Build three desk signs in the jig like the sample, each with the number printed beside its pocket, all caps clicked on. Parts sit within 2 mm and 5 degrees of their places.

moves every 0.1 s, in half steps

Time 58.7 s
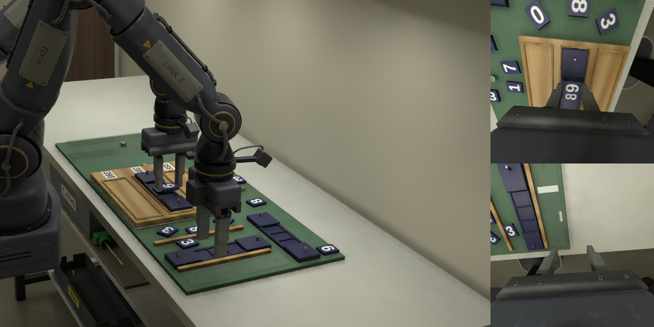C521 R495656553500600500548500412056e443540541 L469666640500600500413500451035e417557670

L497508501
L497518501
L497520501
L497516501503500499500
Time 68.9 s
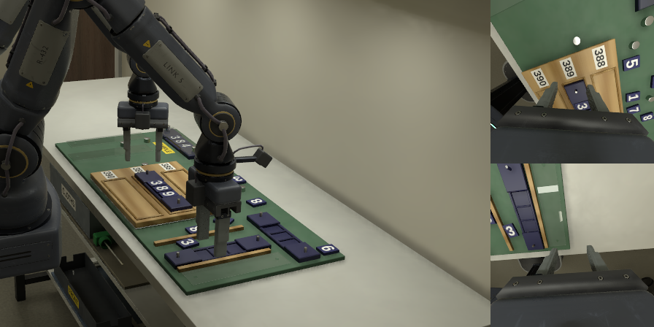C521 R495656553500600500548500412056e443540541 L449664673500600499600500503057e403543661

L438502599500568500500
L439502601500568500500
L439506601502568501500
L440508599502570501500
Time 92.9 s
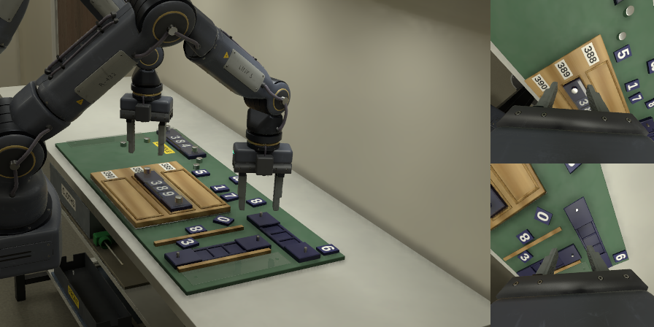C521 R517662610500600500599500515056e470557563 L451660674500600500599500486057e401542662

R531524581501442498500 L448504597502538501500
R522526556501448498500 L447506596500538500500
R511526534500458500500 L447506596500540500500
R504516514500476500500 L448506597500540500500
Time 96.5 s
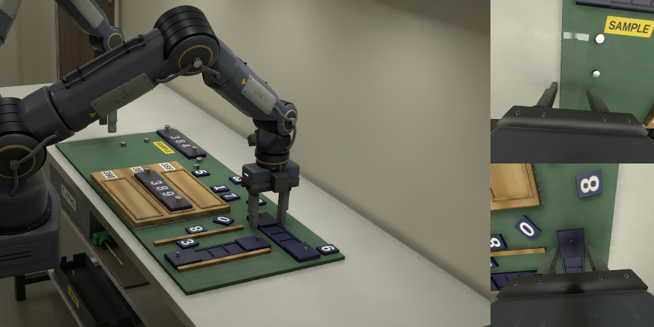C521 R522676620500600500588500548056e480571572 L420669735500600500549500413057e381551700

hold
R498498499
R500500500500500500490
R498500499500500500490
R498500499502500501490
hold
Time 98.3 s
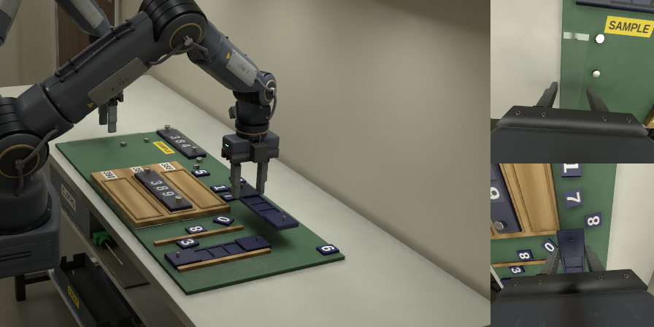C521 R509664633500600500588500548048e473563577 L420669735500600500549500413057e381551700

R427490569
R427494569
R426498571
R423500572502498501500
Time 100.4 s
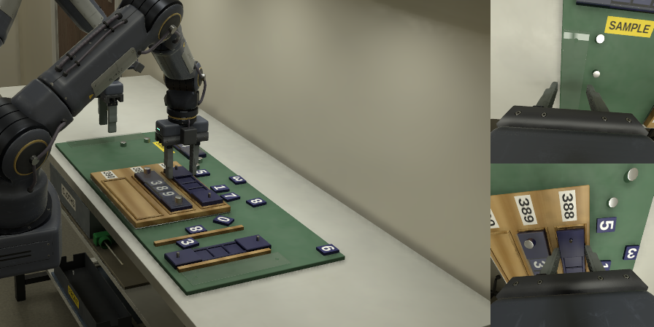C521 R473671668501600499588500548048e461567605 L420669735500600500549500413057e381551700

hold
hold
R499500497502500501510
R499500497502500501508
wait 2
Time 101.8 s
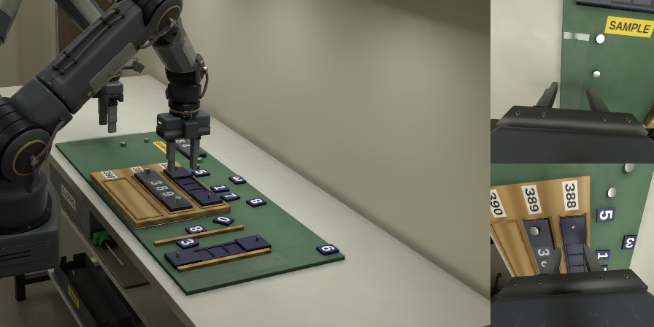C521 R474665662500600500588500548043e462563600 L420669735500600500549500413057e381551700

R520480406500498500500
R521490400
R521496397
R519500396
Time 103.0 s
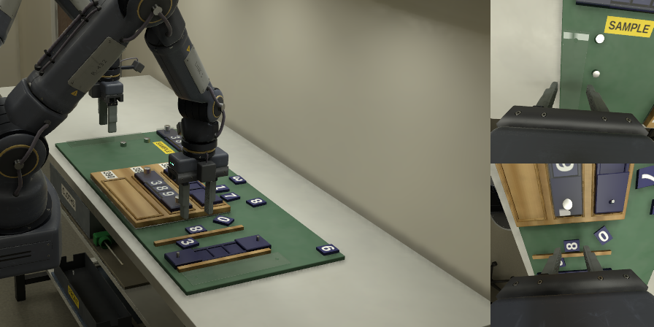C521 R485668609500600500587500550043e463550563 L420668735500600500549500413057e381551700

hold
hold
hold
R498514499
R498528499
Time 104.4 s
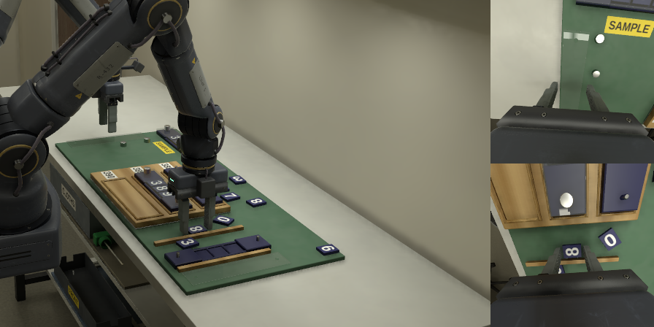C521 R485676609500600500587500550043e467554567 L420668735500600500549500413057e381551700

R499500497500500500460
hold
R498498499500500500460
R498498499
hold
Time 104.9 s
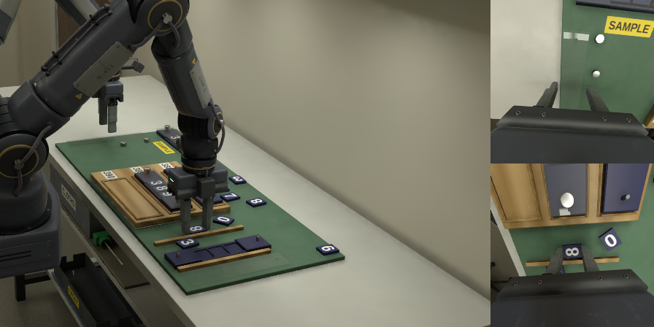C521 R485676609500600500586500550035e467554567 L420669735500600500549500413057e381551700

hold
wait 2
R498486499
R498474499500504500500
R498466503500524500500
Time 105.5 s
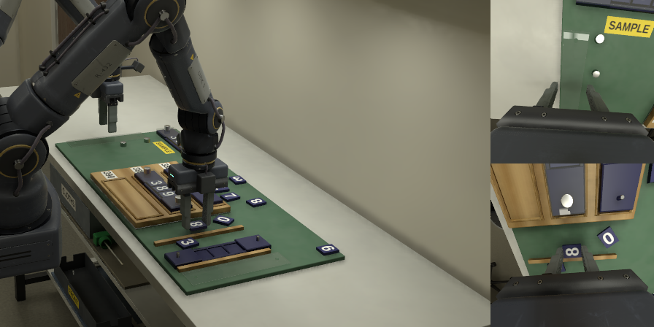C521 R485673609500600500588500548035e465553566 L420668735500600500549500413057e381551700

R497468510500548500500
R497468521500566500500
R496470532500578500500
R496474541500584500500
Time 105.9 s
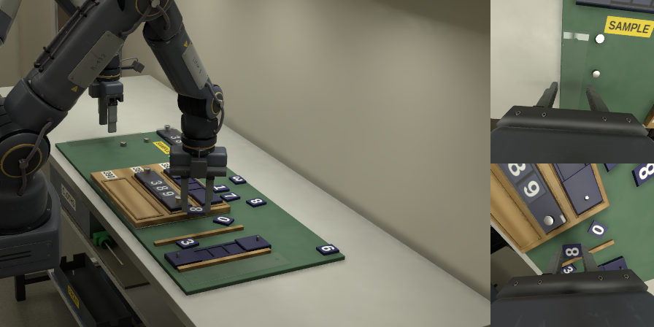C521 R485666615500600500600500501035e461549568 L420668735500600500549500413057e381551700

R494480544500584500500
R494486544500584500500
R494488547500586500500
R494490547500584500500
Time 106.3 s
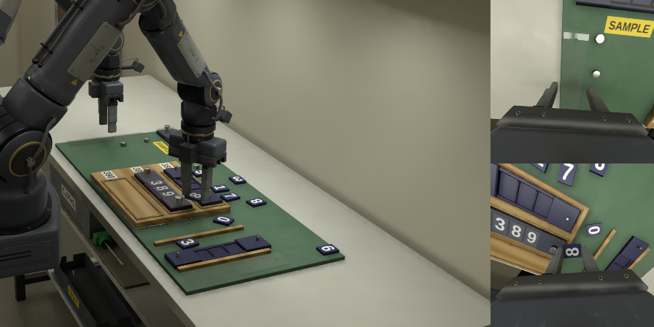C521 R484664624500600500583500444035e457547578 L420669735500600500549500413057e381551700

R494494547500584500500e485502547
R493496546501584498500e484504549
R494496547501586498500
R494496547501586498500
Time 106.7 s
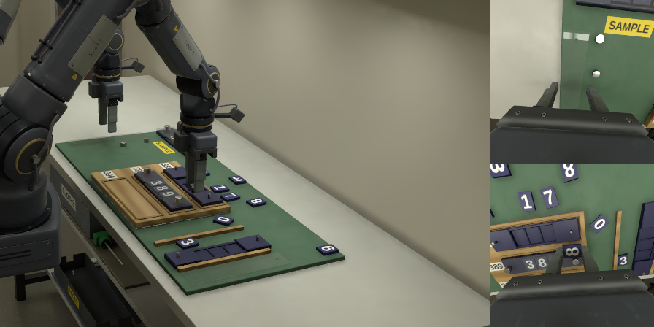C521 R483663634500600500536500407035e453548588 L420669735500600500549500413057e382551700

R494500547500584500500
R492502548500584500500
R493502549500584500500
R494502547501586498500
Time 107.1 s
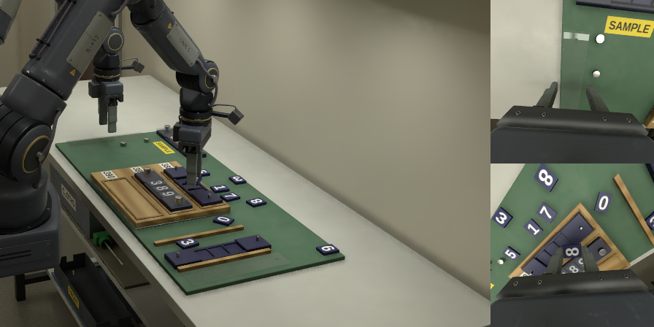C521 R482663645500600499476499403035e447550599 L420669735500600500549500413057e382551700

R495504545501584498500
R493508542503584499500
R495510538503584499500
R497510526500576500500
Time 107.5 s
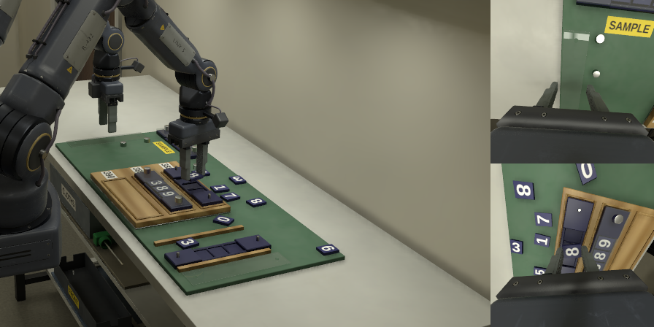C521 R481665654500600500426500433035e441554609 L420669735500600500549500413057e381551700

R497508514500560500500
R497504505500536500500
hold
hold
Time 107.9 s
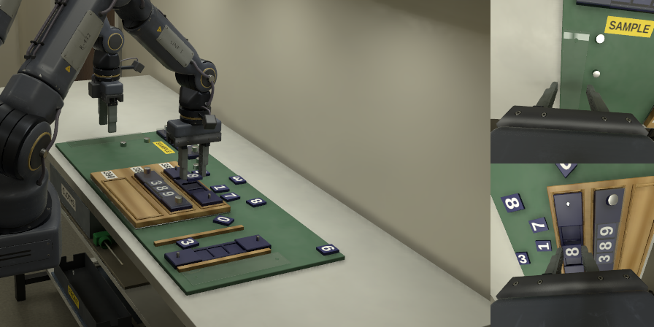C521 R480666655500600499413500451035e439556613 L420669735500600500549500413057e381551700

hold
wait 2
R500500496500502500500
R501500494
hold
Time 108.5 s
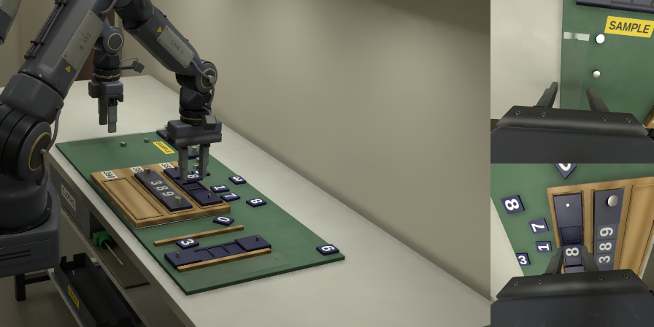C521 R481666655500600499412500452035e439556613 L420669735500600500549500413057e381551700

hold
hold
R497508501
R496516503503500499500
R496518503
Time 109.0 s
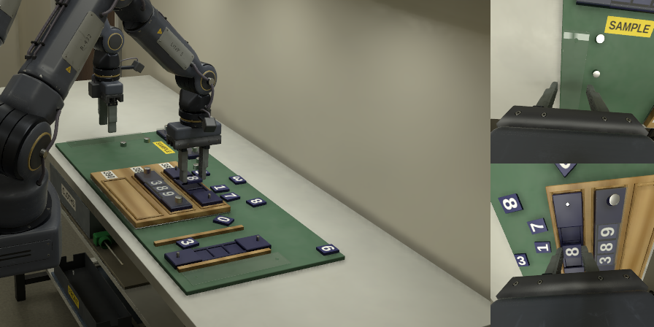C521 R480668655500600500413500452035e439557614 L420669735500600500549500413057e381551700

R497514501
R498510499
R498508499
hold
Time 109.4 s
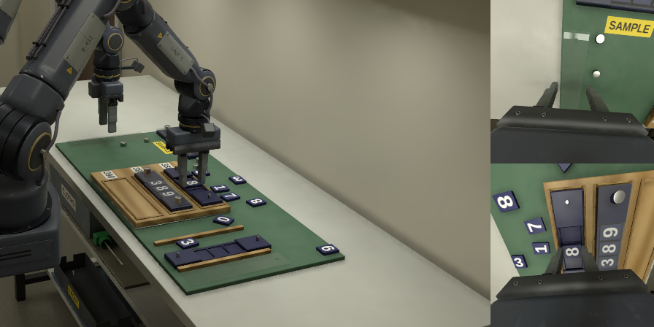C521 R480671656500600500413500452035e440558615 L420669735500600500549500413057e381551700

R499500497
hold
hold
R499498497500500500510
R499498497500500500509
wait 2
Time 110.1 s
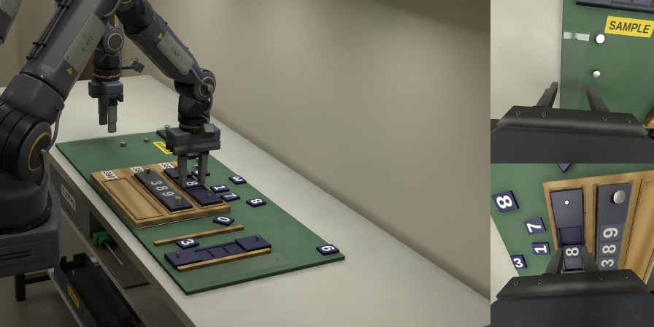C521 R480671655500600500413500452040e440558615 L420669735500600500549500413057e381551700

hold
hold
R498494499
R498482499
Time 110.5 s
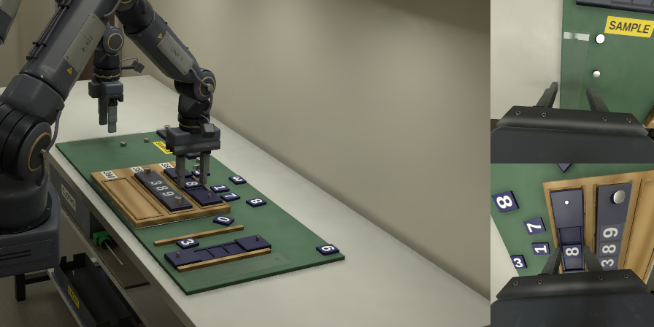C521 R480671655500600500413500452044e440558615 L420669735500600500549500413057e381551700

R512474495500498500500
R535474490500496500500
R562480484500496500500
R580488480500494500500
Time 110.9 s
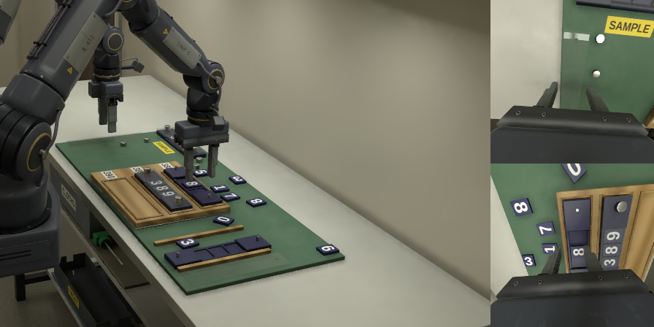C521 R486666654500600500414500450044e442557612 L420669735500600500549500413057e381551700

R591496477500492500500
R593502476500492500500
R588504478500492500500
R582506479500492500500
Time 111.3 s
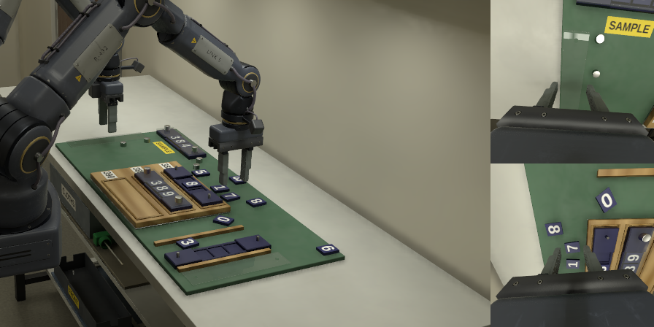C521 R505666650500600500416500445044e454563610 L420669735500600500549500413057e381551700

R564508483500492500500
R548510488500494500500
R527508492
R509504496501498498500
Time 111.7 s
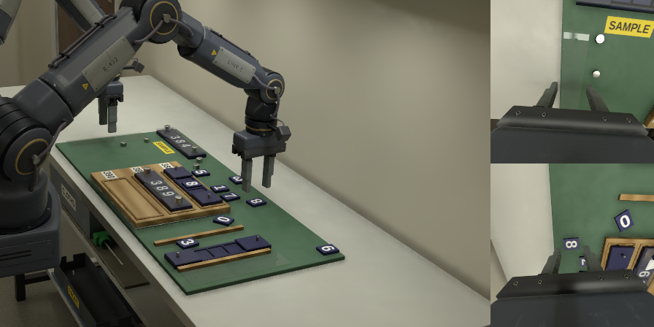C521 R516668648499600499419499442044e461569609 L420669735500600500549500413057e381551700

hold
hold
R499512497
R499528497
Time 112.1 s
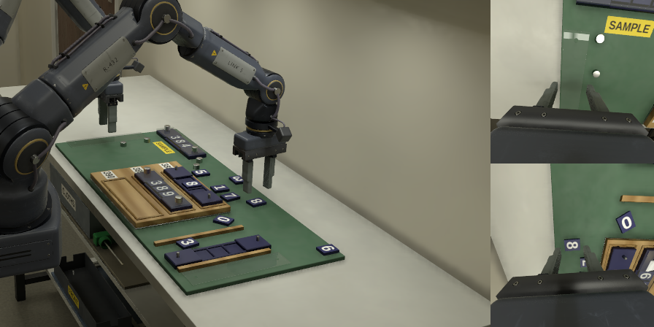C521 R516669648500600500419500441044e461570609 L420669735500600500549500413057e381551700

R499534497
R498528499502502501500
R498520499
R498512499
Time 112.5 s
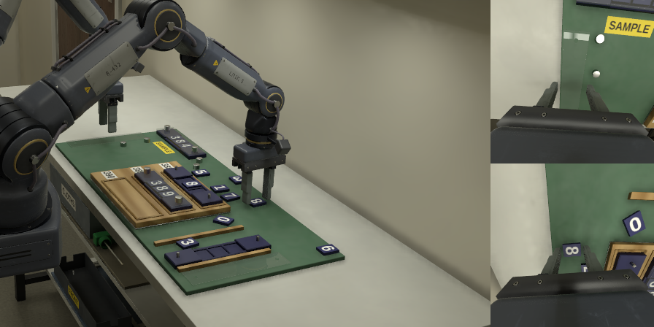C521 R516675647500600500419500442044e462573610 L420669735500600500549500413057e381551700

hold
R499500497
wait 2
R498498499500500500460
R498498499500500500460
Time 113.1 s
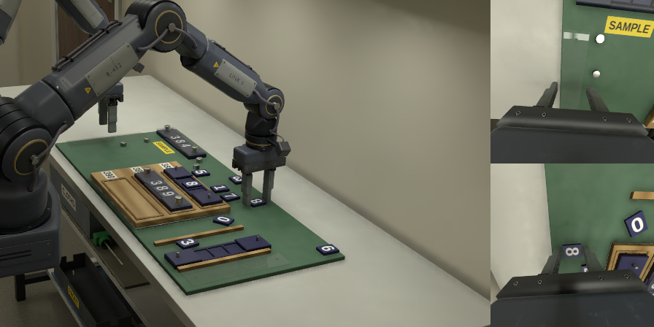C521 R516676648500600500419500442044e463573610 L420669735500600500549500413057e381551700

R499500497500500500460
R499500497
R499500497500500500465
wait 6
R499488497
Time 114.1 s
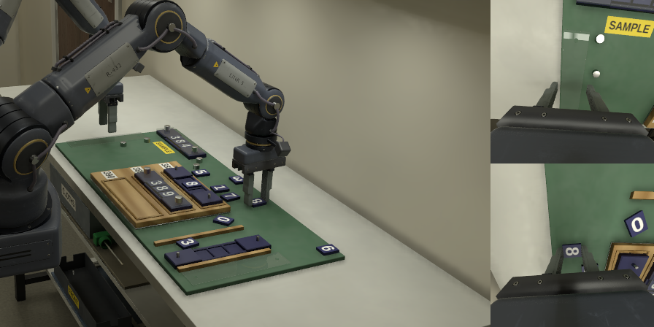C521 R516676648500600500419500442035e463573610 L420669735500600500549500413057e381551700

R499476497500496500500
R497470498500476500500
R491472500500454500500
R485474498500436500500
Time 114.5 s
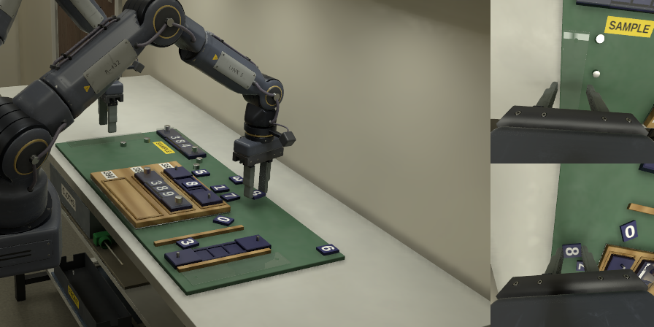C521 R515671648500600500434500425035e462570608 L420669735500600500549500413057e381551700

R479474497500426500500
R473478499500422500500
R469482499500420500500
R466488499500418500500
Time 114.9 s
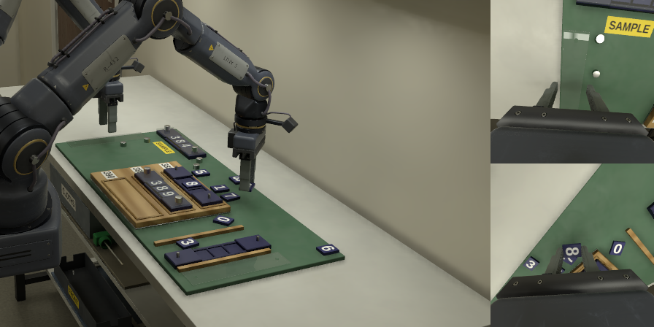C521 R510667648500600500484500401035e461565604 L420669735500600500549500413057e381551700

R466490499499418502500
R464490498499418502500
R464492498500420500500
R464494498502418501500
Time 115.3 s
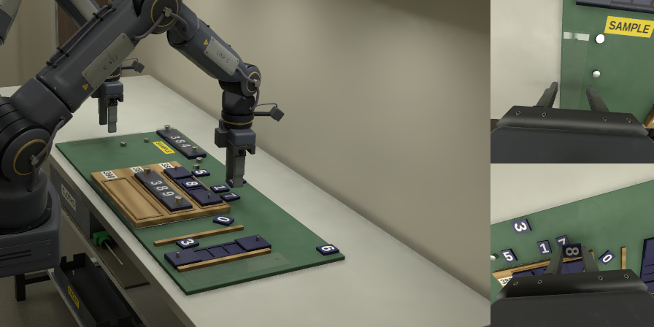C521 R502665648500600500541500409035e461561600 L420669735500600500549500413057e381551700

R464496498500420500500
R464496498500420500500
R462498499500418500500
R464498498500418500500
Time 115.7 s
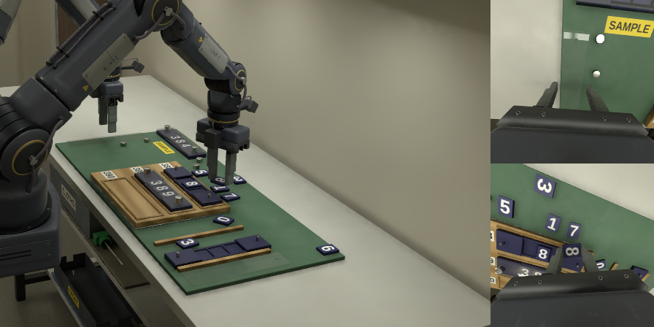C521 R495665648500600500585500447035e461559595 L420669735500600500549500413057e381551700

R464498498500420500500
R464500498499420502500
R464502498499418502500
R469504499502420501500
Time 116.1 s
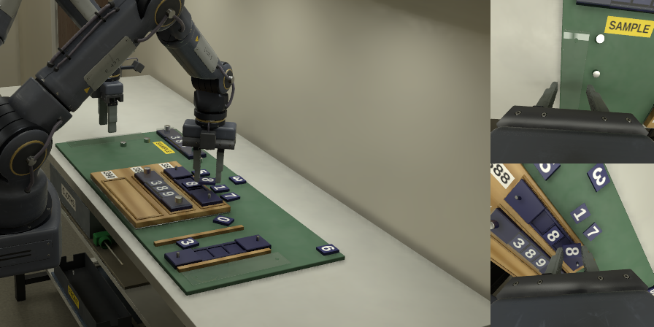C521 R488665648500600499600500502035e463558592 L420669735500600500549500413057e381551700

R470504500502420501500
R478504499500430500500
R485504498500440500500
R492502498500464500500
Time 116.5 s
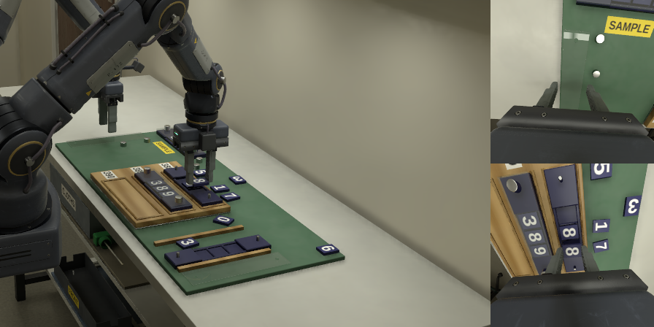C521 R484666648500600500588500547035e465559590 L420669735500600500549500413057e381551700

hold
hold
hold
R499508497
R499518497
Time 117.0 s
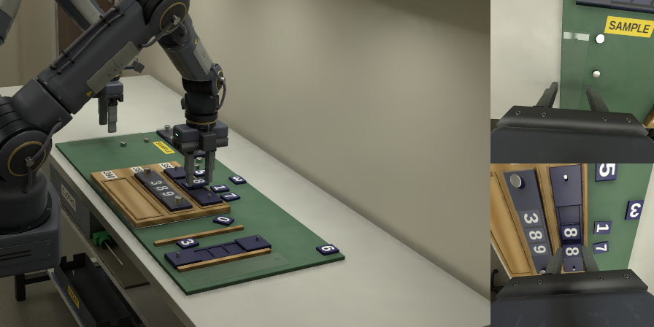C521 R484667648500600500587500549035e465559590 L420669735500600500549500413057e381551700

R499520497500502500500
R501514498
R498510499
R499508497
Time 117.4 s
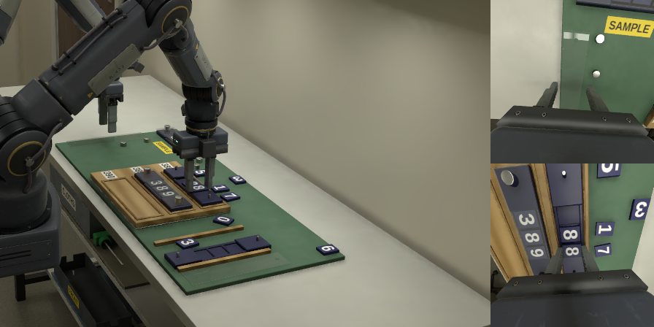C521 R484670648500600500588500548035e466561591 L420669735500600500549500413057e381551700

hold
hold
hold
R498498499500500500510
R498498499500500500509
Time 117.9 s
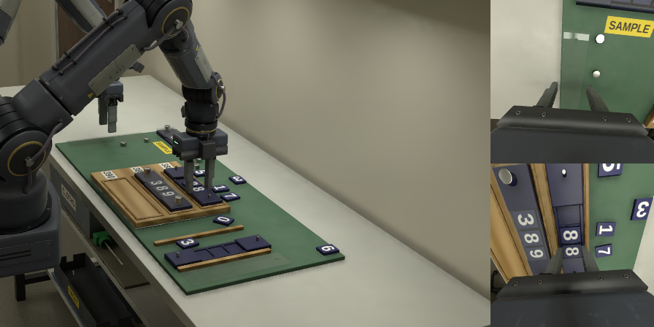C521 R484671648500600500588500548035e466561591 L420669735500600500549500413057e381551700

hold
hold
R499494497
R499482497
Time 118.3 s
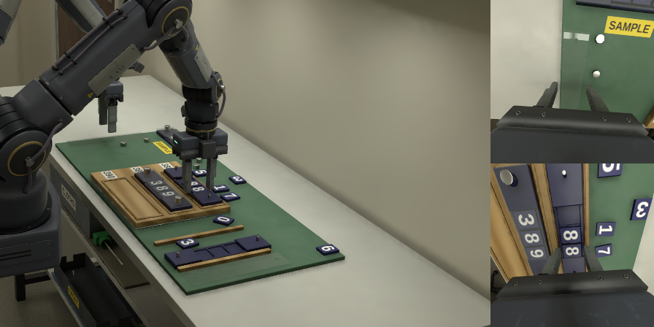C521 R484670648500600500588500548044e466561591 L420669735500600500549500413057e381551700

R500472484
R498464458500496500500
R498470430500494500500
R496478404502492501500
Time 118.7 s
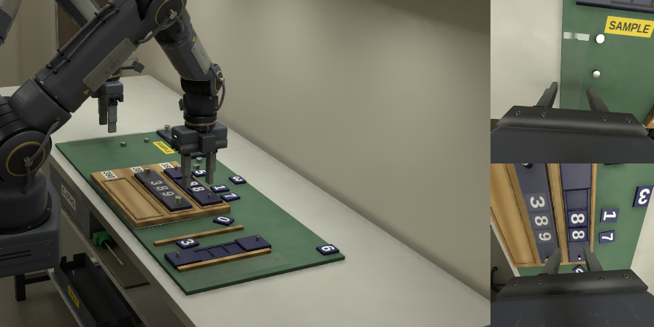C521 R484664638500600500586500551044e464556584 L420669735500600500549500413057e381551700

R495490390500492500500
R496496388500490500500
R495502385500490500500
R496506388500492500500
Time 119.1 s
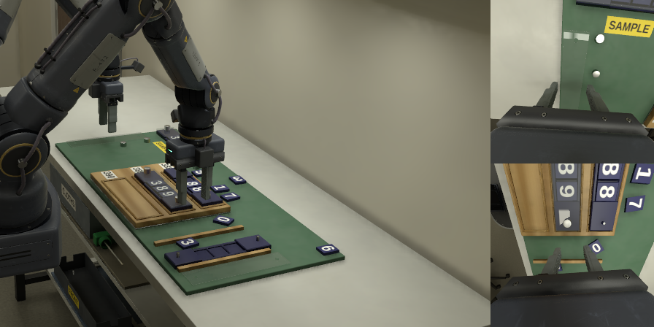C521 R483664615500600500583500556044e461549567 L420669735500600500549500413057e381551700

R495510394499492502500
R495512399499492502500
R496514420500492500500
R496516445500492500500
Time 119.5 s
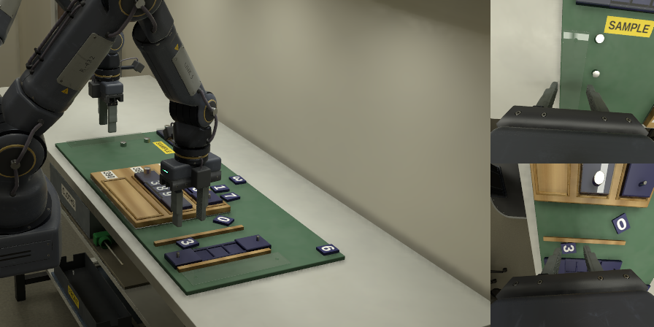C521 R482667597500600501579500561044e458546555 L420668735500600500549500413057e381551700

R497514469
hold
hold
hold
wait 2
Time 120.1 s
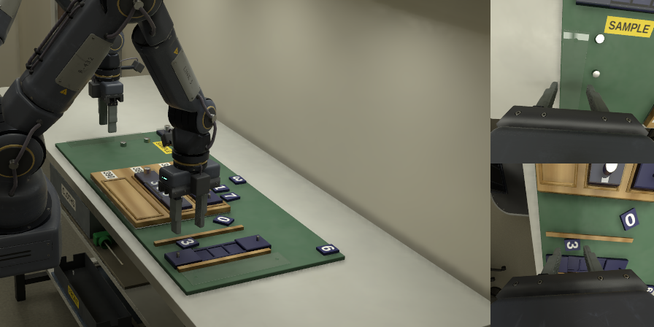C521 R482668594500600500578500562044e458547554 L420669735500600500549500413057e382551700

R500500500
R499500502
hold
hold
hold
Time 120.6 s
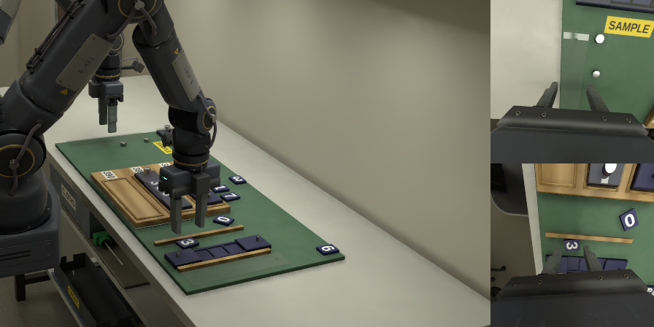C521 R482668594500600500578500562044e459547554 L420669735500600500549500413057e382551700

R499514497
R499528497
R499534497
R499528497499498497500
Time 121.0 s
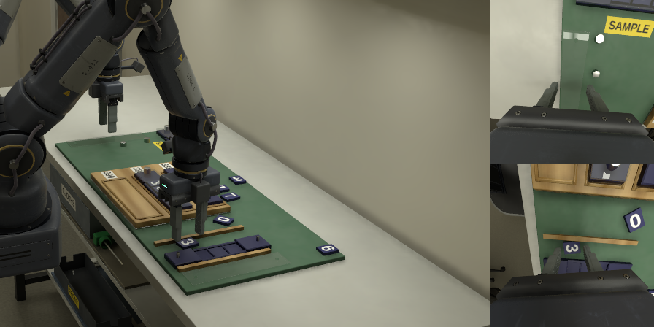C521 R482673594499600500578500562044e462549556 L420669735500600500549500413057e382551700

R499518497
R498512499
hold
hold
